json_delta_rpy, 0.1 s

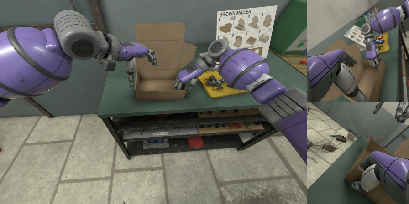R 560 -187 32, 0 3 -100, -4 100 3, 8, tips 16 34 124, 20 57 125, 4 57 124, -13 55 122. L 514 -2 190, 15 -20 -97, -61 75 -25, 96, tips 15 12 123, 21 -106 124, 4 -106 125, -13 -107 122. Base. Head -5 51. Camera 162 -6 458, 63 -5 -78, -8 -100 0

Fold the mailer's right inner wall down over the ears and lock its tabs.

{"right": {"grip": 0.15, "thumb": {"thumb_x": 0.0, "thumb_y": -2.6, "thumb_z": 0.1}, "index": {"index_x": -0.2, "index_y": 3.2, "index_z": 0.1}, "middle": {"middle_x": 0.0, "middle_y": 3.2, "middle_z": 0.5}, "ring": {"ring_x": 0.0, "ring_y": 2.8, "ring_z": -0.1}}}
